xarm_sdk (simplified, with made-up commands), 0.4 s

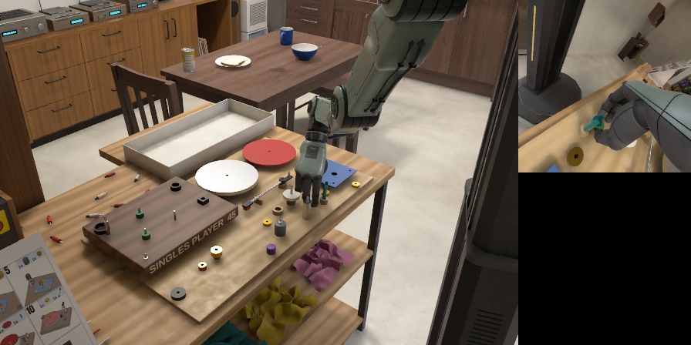R 307 -387 41, 0 1 -100, 0 100 1, 25, tips 19 34 149, 31 78 150, 8 78 150, -13 48 79. Base. Camera 56 831 869, 28 -81 -52, -94 -33 0
arm.set_servo_cartesian([306.8, -387.0, 41.0, 179.2, -0.1, 179.7])
arm.set_gripper_position(182)
arm.move_thumb(19.4, 34.3, 148.6)
arm.move_index(30.6, 78.0, 149.8)
arm.move_middle(8.4, 78.2, 149.6)
arm.move_ring(-13.3, 48.4, 79.3)
base.move(0.0, 0.0, 0.0)

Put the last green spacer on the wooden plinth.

arm.set_servo_cartesian([306.6, -386.5, 30.5, 179.3, 0.0, 179.7])
arm.set_gripper_position(185)
arm.move_thumb(19.2, 34.4, 148.6)
arm.move_index(30.6, 77.9, 149.7)
arm.move_middle(8.4, 78.1, 149.6)
arm.move_ring(-13.3, 48.4, 79.4)
base.move(0.3, 0.0, 0.0)
